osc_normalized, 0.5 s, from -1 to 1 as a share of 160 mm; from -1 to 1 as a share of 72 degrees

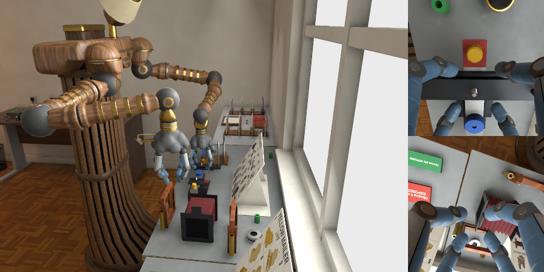R 458 -581 320, 0 0 -100, 46 89 0, 44, tips 0 -32 179, 32 0 179, 0 32 179, -32 0 179. L 476 -16 105, 0 0 -100, 71 71 0, 83, tips 0 52 178, 51 0 178, 0 -50 178, -50 0 178. Base. Camera 728 -1551 835, -14 93 -34, 99 15 -2

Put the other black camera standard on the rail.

[0.000, 0.000, 0.000, 0.000, 0.000, 0.000, 0.55, 0.000, 0.000, 0.000, 0.000, 0.000, 0.000, 0.000, 0.000, 0.000, 0.000, 0.000, 0.000, -0.033, 0.032, 0.219, -0.002, 0.006, 0.042, 0.15, 0.000, -0.039, -0.002, -0.019, 0.002, 0.000, -0.005, 0.028, 0.000, 0.020, 0.001, 0.000, 0.000, 0.000, 0.000]
